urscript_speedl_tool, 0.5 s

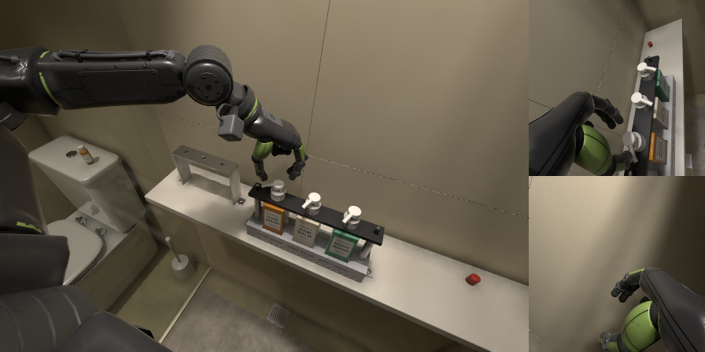R 324 -154 223, 7 96 26, 25 -26 93, 52, tips 15 13 124, 24 81 126, 6 80 125, -10 40 66, -21 39 59. L 27 322 344, 0 100 0, -98 0 -20, 41, tips 15 -19 124, 23 -75 126, 7 -75 125, -10 -40 65, -21 -40 59. Base. Head 25 44. Camera 537, 0 69 72, 100 0 0

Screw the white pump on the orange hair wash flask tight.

speedl(in_tool([-0.001, 0.000, 0.001, 0.00, 0.00, 0.00]), a=5) # right
rq_move(116) # right
set_thumb([0.000, 0.000, 0.000]) # right
set_index([0.000, 0.000, 0.000]) # right
set_middle([0.000, 0.000, 0.000]) # right
set_ring([0.000, 0.000, 0.000]) # right
set_little([0.000, 0.000, 0.000]) # right
speedl(in_tool([0.002, 0.002, 0.002, 0.00, -0.02, -1.63]), a=5) # left
rq_move(146) # left
set_thumb([0.000, 0.000, 0.000]) # left
set_index([0.000, 0.000, 0.000]) # left
set_middle([0.000, 0.000, 0.000]) # left
set_ring([0.000, -0.001, 0.002]) # left
set_little([-0.001, 0.002, 0.002]) # left
set_base([0.000, 0.000, 0.000])
set_head([0.00, 0.00])
